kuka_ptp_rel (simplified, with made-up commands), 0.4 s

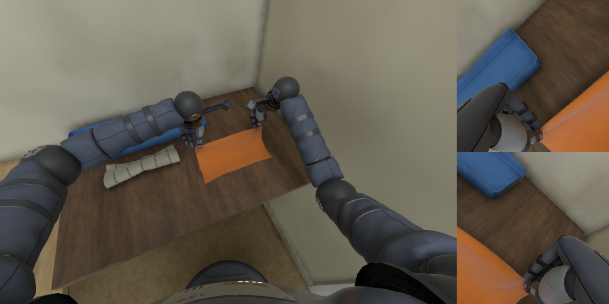R joints 39 13 -19 85 26 -87 -2, 628 -154 87, -10 -3 -99, 92 39 -11, 0, tips 14 40 124, 19 52 126, 3 49 125, -13 47 122, -28 49 109. L joints 66 23 -75 93 45 -92 79, 554 63 88, -23 -6 -97, -94 -24 24, 0, tips 13 -38 125, 17 -51 125, 5 -50 125, -13 -47 121, -27 -49 109. Torso joints 762. Base. Head -5 53. Camera 124 -6 605, 60 -5 -80, -8 -100 0

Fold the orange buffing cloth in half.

R: PTP_REL {A1 9.57, A2 -3.48, A3 -7.22, A4 -23.03, A5 1.73, A6 8.40, A7 -1.59}
L: PTP_REL {A1 -2.21, A2 -2.38, A3 0.60, A4 -13.17, A5 -1.30, A6 8.54, A7 -7.55}
